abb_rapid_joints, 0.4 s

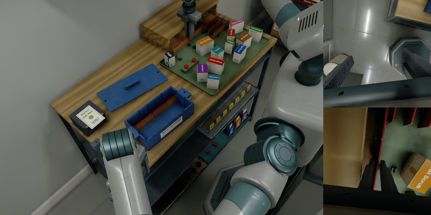R joints 95 57 -108 77 -84 77 124, 652 -509 45, -1 0 -100, -96 26 1, 16. L joints 118 82 -90 126 -70 109 -128, 391 448 272, 0 0 -100, 9 -100 0, 128. Torso joints 652. Base. Camera 116 669 1087, 34 -51 -79, -88 -47 -8
T_ROB_R: MoveAbsJ [94.9,57.1,-108.2,76.7,-83.9,77.3,123.6], vmax, fine, tool0;
T_ROB_R: g_MoveTo 16.1;
T_ROB_L: MoveAbsJ [117.9,81.9,-90.5,126.0,-70.2,109.2,-127.6], vmax, fine, tool0;
T_ROB_L: g_MoveTo 128.0;
Set_torso [651.7];
Set_base [0.0,0.0,0.0];

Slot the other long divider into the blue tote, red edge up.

T_ROB_R: MoveAbsJ [95.0,57.4,-108.1,77.0,-83.9,77.1,124.0], vmax, fine, tool0;
T_ROB_R: g_MoveTo 0.1;
Set_base [0.0,0.1,0.0];
